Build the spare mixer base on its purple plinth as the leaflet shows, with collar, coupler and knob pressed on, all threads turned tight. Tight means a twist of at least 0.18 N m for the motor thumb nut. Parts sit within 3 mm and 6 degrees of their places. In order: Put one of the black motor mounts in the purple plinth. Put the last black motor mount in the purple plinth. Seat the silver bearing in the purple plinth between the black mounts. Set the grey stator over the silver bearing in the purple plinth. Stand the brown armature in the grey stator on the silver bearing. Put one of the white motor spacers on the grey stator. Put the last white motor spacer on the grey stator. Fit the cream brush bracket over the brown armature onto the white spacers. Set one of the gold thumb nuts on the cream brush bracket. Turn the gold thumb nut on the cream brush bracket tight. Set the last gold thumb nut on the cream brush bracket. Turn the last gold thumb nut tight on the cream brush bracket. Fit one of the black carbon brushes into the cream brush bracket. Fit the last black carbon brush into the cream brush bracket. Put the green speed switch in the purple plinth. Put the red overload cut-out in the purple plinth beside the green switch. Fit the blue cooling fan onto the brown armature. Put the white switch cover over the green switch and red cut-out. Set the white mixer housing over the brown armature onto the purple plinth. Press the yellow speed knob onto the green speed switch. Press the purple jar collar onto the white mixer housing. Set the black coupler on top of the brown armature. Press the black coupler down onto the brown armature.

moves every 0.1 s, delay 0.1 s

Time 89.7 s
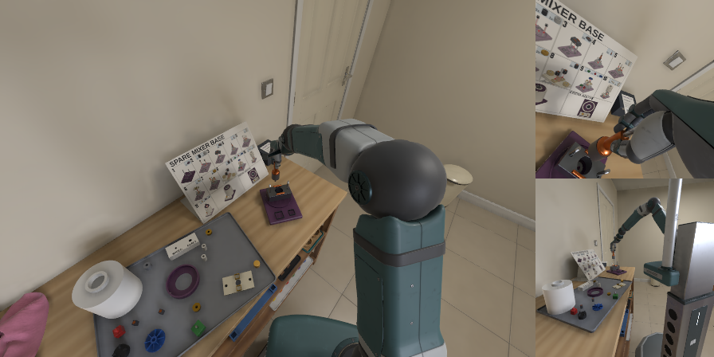C546 R511632395498600505478495597010t515536624i524560625m506561625e540543287

R506534503
R502525500500500500500
R502513499
hold
hold
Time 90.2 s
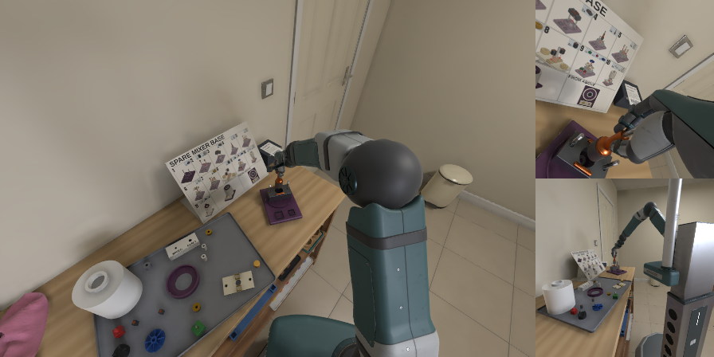C546 R516647398499600506480494598010t515536624i524560625m506561625e540548294

hold
R500499500
R500502500499500500500
R500504500498500499500
R499504500498500499500
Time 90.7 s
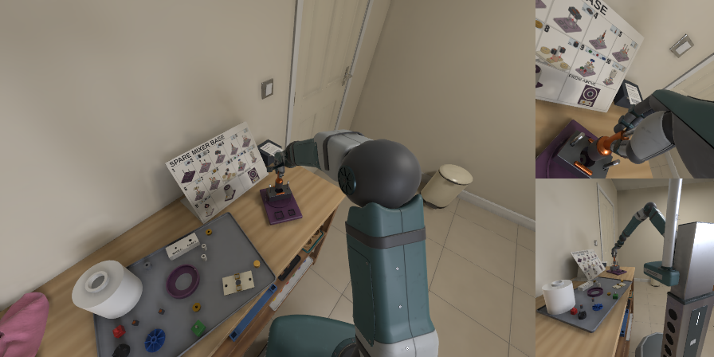C546 R516647398499600505480495598010t515536624i524560625m506561625e540548295

R500504500498500500500
R500503499499500500500
R500503500
R500504500
R500504500
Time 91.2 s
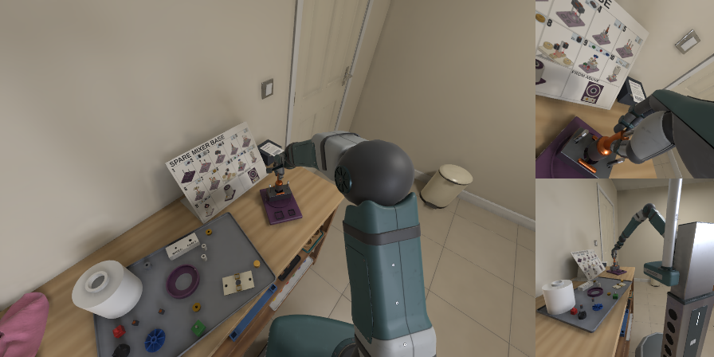C546 R515651398499600502480498598010t515536624i524560625m506561625e540550297

R500504499
R501504499t501514495
R501504500
R500504500
R500504500
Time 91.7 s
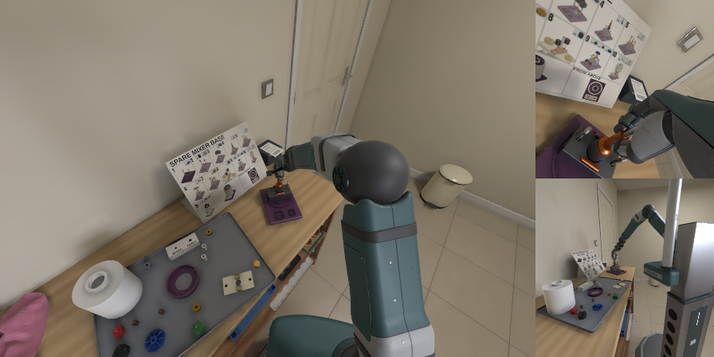C546 R515654398500600502480498598010t515536624i524560625m506561625e540551298

R500503499
R500503499
R500504500
R501505500
R501504500
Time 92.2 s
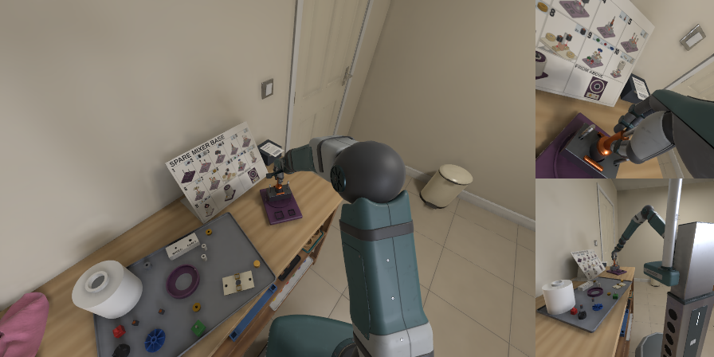C546 R515656398499600502480498598010t515536624i524560625m506561625e539552299

R500504499
R500503499
R500504500
R500504500
R500504500
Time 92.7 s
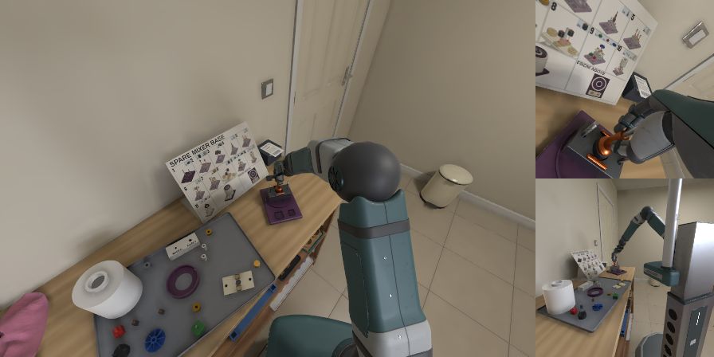C546 R515660398499600502480498598010t515536624i524560625m506561625e539553301

R500504499
R501504499
R501502500
R500500500
hold
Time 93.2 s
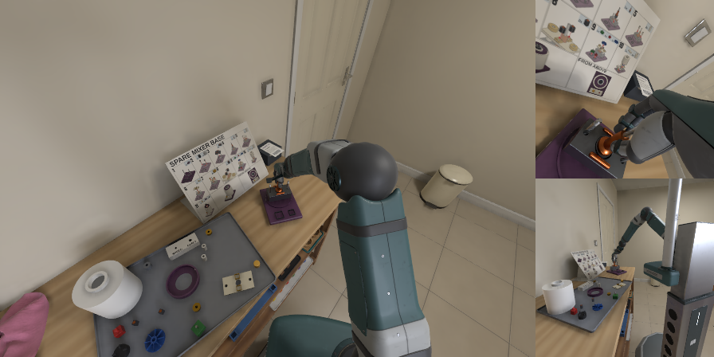C546 R515662398500600502480498598010t515536624i524560625m506561625e539555302

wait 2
R501501500t500507498i499496499m500496499
Rt501500500i500499500m500499500
Rt500498500i500502500m500502500
Rt500496500i500504500m500504500
Ri500505500m500505500
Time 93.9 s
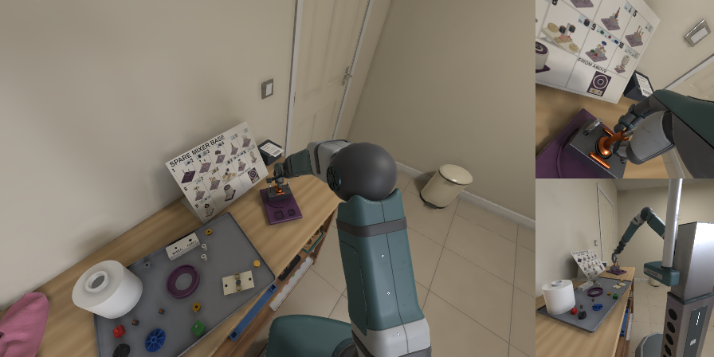C546 R515662398499600503480497598013t515534624i524561625m506562625e539555302

Ri500503500m500503500
Rt500497500m500500501
Rm500499500
hold
hold
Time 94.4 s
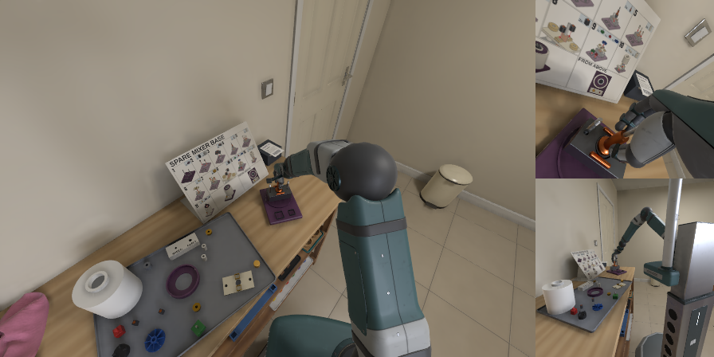C546 R516662398500600502480497598021t515529624i524565625m506565625e539555302

Rm500501500
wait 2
R500486500
R499472499
R498460498
R495456495500499500500
R484465486500496500500
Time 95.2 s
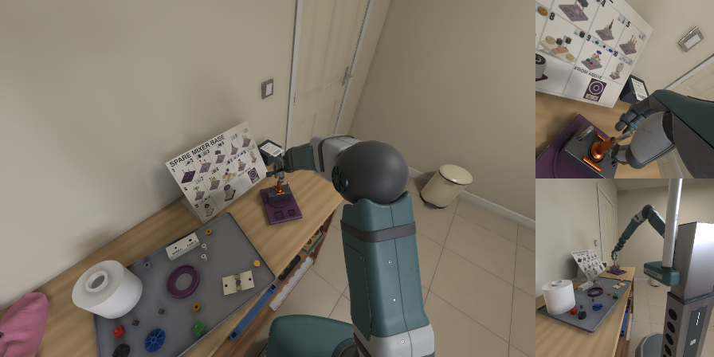C546 R515654398499600503480497598022t515529624i524565625m506566625e540550297

R472480477500494500500
R465498472500492500500
R462511470500492500500
R462517469500491500500
R462518469500491500500
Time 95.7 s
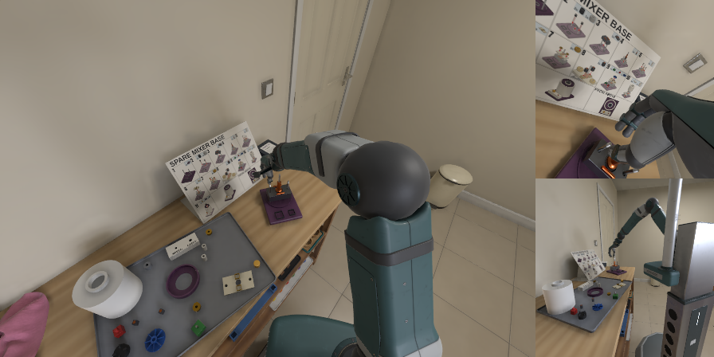C546 R501644386499600503469497595022t515529624i524565625m506566625e537544288

R461518469499491500500
R461518469499491500500
R461518469500491501500
R461518468500491501500
R461517468500491500500
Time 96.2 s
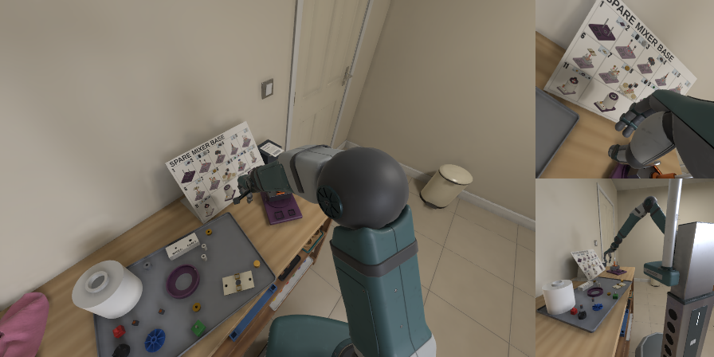C546 R481654370499600503453497588022t515529624i524565625m506566625e529545285

R461517468500490500500
R461518468500490500500
R461517468500491501500
R462517468500491501500
R463518469500490500500
